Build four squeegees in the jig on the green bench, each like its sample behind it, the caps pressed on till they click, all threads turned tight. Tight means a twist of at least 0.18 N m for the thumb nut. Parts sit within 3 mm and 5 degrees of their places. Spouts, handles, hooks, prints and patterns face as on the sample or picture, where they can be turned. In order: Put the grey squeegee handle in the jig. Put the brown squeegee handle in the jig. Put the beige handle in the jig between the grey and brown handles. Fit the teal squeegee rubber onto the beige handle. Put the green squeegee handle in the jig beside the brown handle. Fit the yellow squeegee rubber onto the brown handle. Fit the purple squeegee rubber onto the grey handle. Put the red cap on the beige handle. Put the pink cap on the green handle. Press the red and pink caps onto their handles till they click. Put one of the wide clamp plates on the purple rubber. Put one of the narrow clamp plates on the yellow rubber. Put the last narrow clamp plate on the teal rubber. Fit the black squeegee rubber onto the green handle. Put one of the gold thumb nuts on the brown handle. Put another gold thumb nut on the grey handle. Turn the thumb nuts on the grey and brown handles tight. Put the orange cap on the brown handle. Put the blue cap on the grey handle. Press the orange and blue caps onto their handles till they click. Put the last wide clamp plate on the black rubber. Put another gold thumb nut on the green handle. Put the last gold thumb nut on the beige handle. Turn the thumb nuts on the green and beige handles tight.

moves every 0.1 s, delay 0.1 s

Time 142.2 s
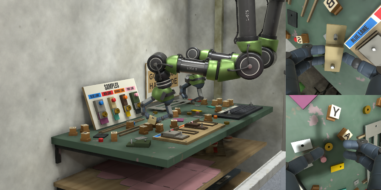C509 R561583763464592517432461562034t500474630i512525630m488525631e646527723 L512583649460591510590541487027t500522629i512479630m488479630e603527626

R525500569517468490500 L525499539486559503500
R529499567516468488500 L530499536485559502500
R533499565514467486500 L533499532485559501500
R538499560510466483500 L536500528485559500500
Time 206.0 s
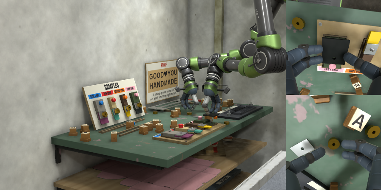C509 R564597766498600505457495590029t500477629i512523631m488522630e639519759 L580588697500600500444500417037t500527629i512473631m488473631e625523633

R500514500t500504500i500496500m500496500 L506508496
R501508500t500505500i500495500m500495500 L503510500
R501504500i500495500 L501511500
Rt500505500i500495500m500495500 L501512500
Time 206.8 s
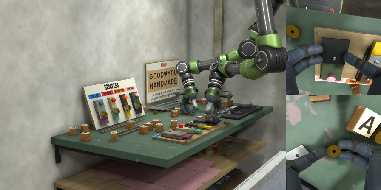C509 R564602766498600505457495590019t500481630i512517631m488517631e637518759 L582595695501600501444501417037t500527629i512473631m488473631e625522632

R501487500i500496498m500496498 L501505500t500495498i500504498m500504498
R502475500 Lt500498500i500502500m500502500
R504465499500503500500 Lt500501500i500499500m500499500
R511457500499515500500 L501499500t500502500i500498500m500498500
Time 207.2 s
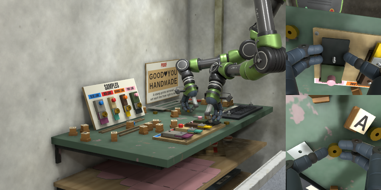C509 R564597766498600505458495590018t500483628i512517630m488517630e638519759 L582597695501600501444501417037t500527629i512473631m488473631e625523632

R521455500499530500500 L501498500t500504500i500496500m500496500
R536465501498542500500 L501491500t500504500i500496500m500496500
R548477501497548500500 L500483501501498501500t500496501i500505500m500505500
R555488500496550500500 L495474510504489502500t500496501i500505500m500505500
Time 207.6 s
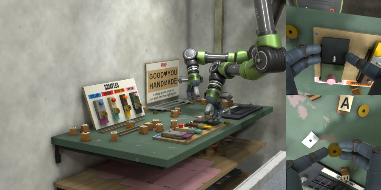C509 R571585766499600504488496599018t500483628i512517630m488517630e649523757 L582595695501600501444502417044t500531629i512470631m488470631e625523632

R555494500496548500500 L488468521509478504500t500496501i500505500m500505500
R546498500497541500500 L477470537515469505500t500499500i500501500m500501500
R535499500498531501500 L467476550519465506500t500496498i500503499m500503499
R521500500499519501500 L457485560523462506500t500498499i500501499m500501499
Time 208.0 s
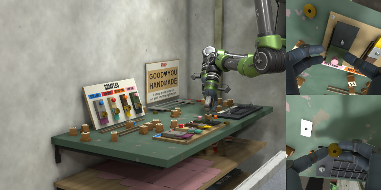C509 R587583766500600500539499592018t500483628i512517630m488517630e672527751 L577586703495599512466510407034t500526630i512475631m488475631e625524635

L451491564524458505500t500496499i500503499m500503499
L448495561523452501500t500501501i500500501m500500501
L448497555520447496500t500499500i500501500m500501500
L451498548517443491500t500500501i500500501m500500501
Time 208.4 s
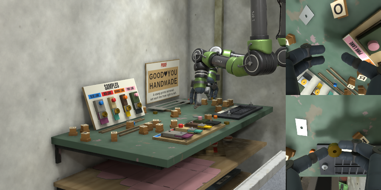C509 R591583766499600500550500587018t500483628i512517630m488517630e679527748 L562583724481593531511534407030t500524629i512477630m488477630e619527649

L455499542515441487500
L460499536513441485500
L465499532511441483500
L471498528509441482500
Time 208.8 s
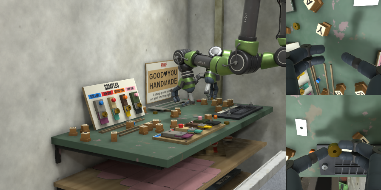C509 R591583766499600500550500587018t500483628i512517630m488517630e679527748 L547583739473591531569541441029t500523630i512477631m488477631e608527665

L476498525507441480500
L481498522505441480500
L484499521503440480500
L487499521502440481500
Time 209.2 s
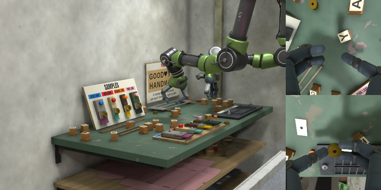C509 R591583766499600500549500587018t500483628i512517630m488517630e679527748 L539583747476595520597525501029t500523630i512477631m488477631e598525675

L487499522501440481500
L487498524500440483500
L485498526499439485500
L483499528498438488500
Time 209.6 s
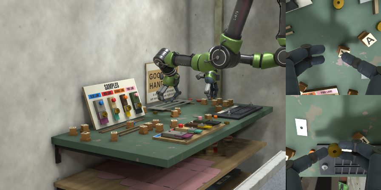C509 R591583766499600500549500587018t500483628i512517630m488517630e680527748 L534583754487599507578506563029t500523630i512477631m488477631e591522680

L480499531498438490500
L478499533498438493500
L476500535498438495500
L475504536498439497500
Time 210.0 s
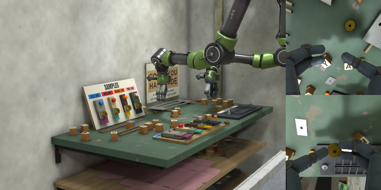C509 R591583766499600500549500587018t500483628i512517630m488517630e680527748 L528583764497600497519503598029t500523630i512477631m488477631e586519686

L475510534499441498500
L481518526500454500500
Rt500504499i500495498 L488522516500468501500
L496518506500483501500
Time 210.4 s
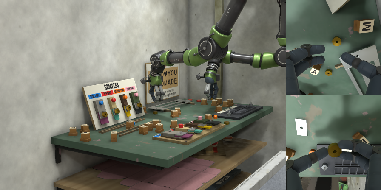C509 R591583766499600500549500587018t500483628i512517630m488517630e680527748 L520587775503600495459506591029t500523630i512477631m488477631e581513696

L499510501
hold
hold
hold
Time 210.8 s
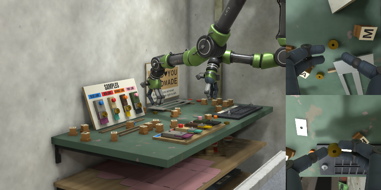C509 R591583766499600500549500587018t500482629i512517630m488517630e680527748 L520591776503600495450506587029t500523630i512477631m488477631e580512699

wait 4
L501499498
hold
hold
hold
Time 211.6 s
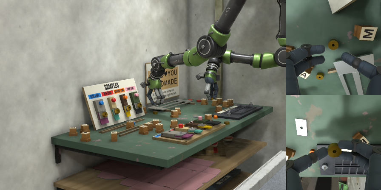C509 R591583766499600500549500587018t500482629i512517630m488517630e680527748 L520591776503600495450506587029t500523630i512477631m488477631e580512699

L500510498
L500520497500499501500
L500526498
L500525499
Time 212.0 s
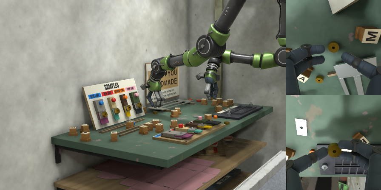C509 R591583766499600500549500587018t500482629i512517630m488517630e680527748 L519595775503600495450506586029t500523630i512477631m488477631e580511699

L501520499
L501514499t500496500i500505500m500505500
L501507499t500495500
L501504499t500495500i500505500m500505500
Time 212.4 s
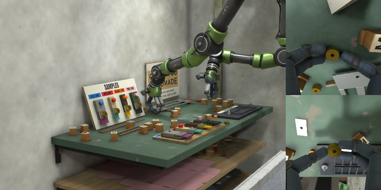C509 R591583766499600500549500587018t500482629i512517630m488517630e680527748 L519602775502600495450505586026t500521630i512479631m488479631e577509702

Lt500495500i500505500m500505500
Lt500495500i500505500m500505500
Lt500501500i500505500m500501500
L501498499t500498498i500502498m500502498
L501492499t500495497i500503498m500504498
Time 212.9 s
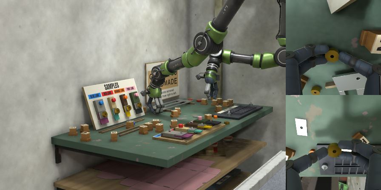C509 R591583766499600500549500587018t500482629i512517630m488517630e680527748 L519602775502600495450505586017t500517630i512484632m488483632e577508703

R500499498 L501483499t500493497m500504498
R499499492500496500500 L501467498t500495498
R497499483501491500500 L502455492500499500500i500503498
R493499469501483499500 L505451474500497500500
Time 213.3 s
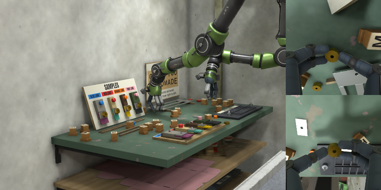C509 R591583766500600500549500587018t500482629i512517630m488517630e680527748 L519598775502600495450505586016t500517629i512484631m488483631e579510700

R490499457501476499500 L509457451500495500500
R487500446500470499500 L513471430500492499500t500495498i500504498
R485500439500466500500 L515485417500491499500t500495497m500505497
R485499435500464500500 L517494411500489499500
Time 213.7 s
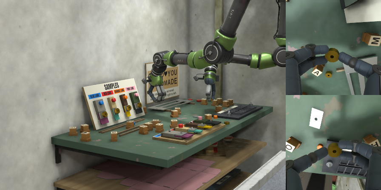C509 R587583754500600501527499596018t500482629i512517630m488517630e676527750 L521584763502600496446505584017t500517629i512484631m488483631e588519687

R485499434501462500500 L517499410500487500500
R485499434501462500500 L517500410499486500500
R484499434501462500500 L516500409499484500500
R484499434500463500500 L516500410499483500500
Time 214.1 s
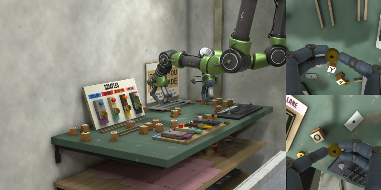C509 R582583733500600503486497599018t500482629i512517630m488517630e666527749 L526583735503600497435504576016t500516628i512484631m488483631e602526668

R485499434500463500500 L516500409499481500500
R485499434500462500500 L515500410499479500500
R485499434500462500500 L515500410499477500500
R485499435500462501500 L514501410499475500500
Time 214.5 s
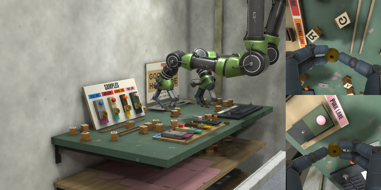C509 R576583712499600503446496584018t500482629i512517630m488517630e652524744 L530583705504600498421504561016t500516628i512484631m488483631e619527656

R485500436500463501500 L515501410499473500500
R486502440500465501500 L515501410499471500500
R488505446500469501500 L516500410499470500500
R492510460500477500500 L516501412499470500500
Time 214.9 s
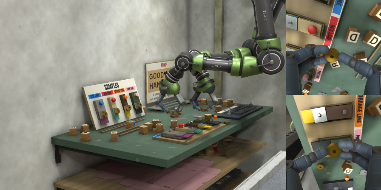C509 R570584691497600503416495555018t500482629i512517630m488517630e636517732 L534583676505600499407505536016t500516628i512484631m488483631e633525655

R496514476500486500500 L516504417499472500500t500496498i500505497m500506497
R499511489 L514511435499479500500
Rt500505497m500496499 L510517455499486500500
L506515475
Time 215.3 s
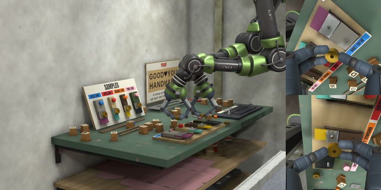C509 R568587680496600503407496536018t500482629i512517630m488517630e628510724 L538584650505600501400505506016t500516628i512484631m488483631e638524663

hold
R502500500
L501501499499500500500
hold
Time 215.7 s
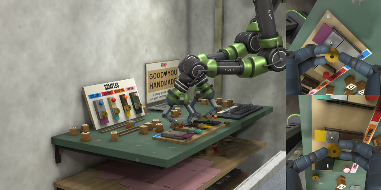C509 R568588680496600502407495536017t500483628i512517630m488517630e628509724 L539588643505600501400505499016t500517628i512484630m488483631e637524665

hold
R500502496499493501500t500507496i500493496m500494497 L504502496499494500500t500493497i500507496m500507496
R500505492499487502500t500508496 L506505492499488500500t500492497m500508496
R500508491499488502500i500492496m500493497 L506508492
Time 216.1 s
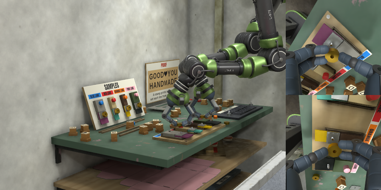C509 R568588680496600502406495535017t500483628i512517630m488517630e627509724 L539588643505600500400505498016t500516628i512484630m488483631e637524665

R501510494500492501500 L504510495500493500500
R500510498500497500500 L502510498
R501509500 L502510500
R501508501 L502508500
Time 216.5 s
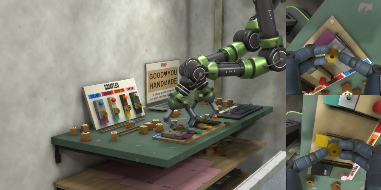C509 R567591678494600501403494524017t500483628i512517630m488517630e625507721 L540591641505600500401505489016t500516629i512484630m488483631e638524665

R501507501500503500500 L501507500500503500500
R501505500500521501500 L502505501500518500500
R500502500500541501500 L502504501500536500500
R500500500499559500500 L502503501500551500500
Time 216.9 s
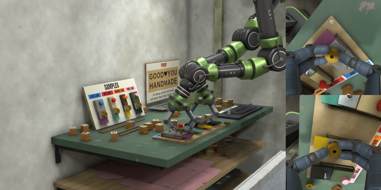C509 R567594678494600501405494530017t500483628i512517630m488517630e624506721 L540593641505600500400505493016t500516628i512484630m488483630e637524666

R500500500499569500500 L500500501500560500500
R501500500498574499500 L500499501500565500500
R501500500498576500500 L500499501501568500500
R501500500498577500500 L501499501502569501500
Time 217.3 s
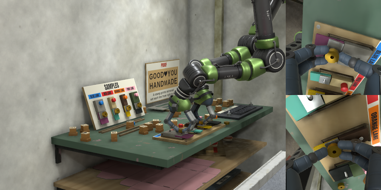C509 R566594678496600505446493584017t500483628i512516630m488517630e633514727 L541594641506600496414507551015t500516629i512484630m488484630e632525666

R502500501498577500500 L501499501502568500500
R502500500498574500500 L501499501502566500500
R502500500498570501500 L501499501501562500500
R501499499498559501500t500505498i500496498m500496498 L502498501501553499500t500495498i500504498m500504498
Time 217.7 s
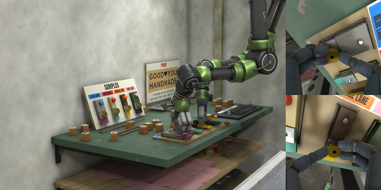C509 R567594678502600506528493596017t500483628i512516630m488517630e645520732 L541594641501600493472507596015t500516629i512484630m488484630e623527663

R501497499498539502500t500501500i500499500m500499500 L502496500501535499500t500499500i500501500m500501500
R501496499499513501500t500499500i500501500m500501500 L502495500501511499500t500501500i500499500m500499500
R502496500500482501500t500497500i500502500m500502500 L501495499501484500500t500503500i500498500m500498500
R502496500501458501500i500503500m500503500 L501496500500463500500t500504499i500496499m500496499
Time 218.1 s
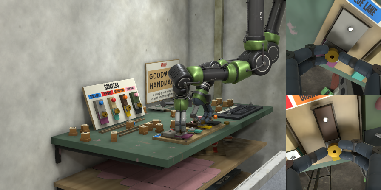C509 R566594678504600503571495571019t500481629i512517630m488518630e649522733 L541594641499600494516506598017t500517629i512483630m488483631e618527661

R502497500500441501500m500502500 L501497500500448500500m500497499
R502498500500431500500 L501498500500439500500i500498500
R501499499499426500500i500501500m500501500 L501499500500435501500
R500499499499424500500 L501499500500434501500t500501501
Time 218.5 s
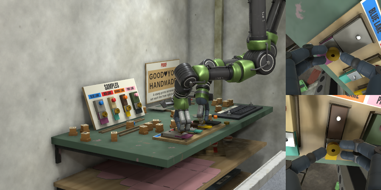C509 R567593678501600506523494597024t500479629i512520630m488520630e645520732 L541593641502600494468506595024t500521629i512480629m488480630e623527663

R501498499499423500500 L501499500500433501500m500499501
R501498500499424500500 L501499500500433501500i500499501
R502498500500425499500t500499500 L501499501500435502500
R502498500500428499500t500501501i500498500m500498500 L501499501499438502500t500498500i500501501m500502500
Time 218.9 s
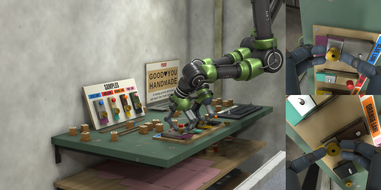C509 R567593678495600505442493581024t500479629i512520631m488521631e634514728 L541593641507600497412507547026t500522629i512480630m488479631e632525666

R503499500500445499500t500499501i500495500m500495500 L500499501499452502500t500495500i500505500m500505500
R503499500500467499500 L499499501500471502500t500495500m500505500
R502500500t500499500i500495500m500495500 L500500501t500501500i500505500m500505500
Rt500503499i500500499m500500499 L501500501500497501500t500499499i500500499m500500499
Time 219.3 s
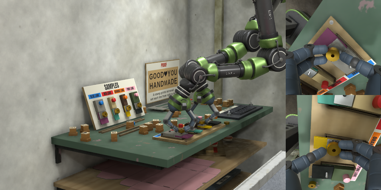C509 R567593678494600501404494528021t500478630i512517631m488517631e625507721 L541593641506600500401506492020t500519630i512482631m488482631e637524665

R501501500500514500500t500507497i500498498m500498498 L502501501500513500500t500495497i500503498m500503498
R501502500500537500500t500510495i500496497m500496497 L502502501500532500500t500490495i500505497m500505497
R501502500500557500500 L501502500500549500500t500490494
R501501500499568500500 L501501501500559500500t500491496i500507498m500506498
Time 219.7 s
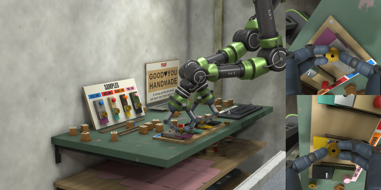C509 R567593678494600502408494538017t500482628i512516629m488516629e625507722 L541593641506600500400506501017t500518629i512483630m488484630e637524666

R501501500499573500500i500495498m500495498 L500501501500565501500
R501501500498576500500t500507497 L500501501501567501500
R501501500498577500500 L500501501501568501500i500507497
R501501500498577500500 L501501501502568500500
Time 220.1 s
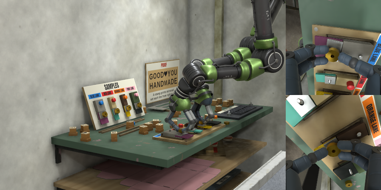C509 R567594678497600506461493592016t500482628i512515629m488516629e636515729 L541594641505600495423507563017t500517628i512484630m488484630e630525666

R501501500498575500500 L501501500501566500500
R501501499498571501500 L501501500501563499500
R501500499498563502500 L501501500501555499500
R500500499498543502500 L502500500502538499500
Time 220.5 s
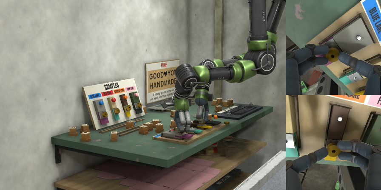C509 R567594678503600506542493590016t500482628i512515629m488516629e646521732 L541594641500600493486507599017t500517628i512484630m488484630e621527662

R500500499498524502500 L501500501502521499500
hold
R501500499500503501500
L501501500
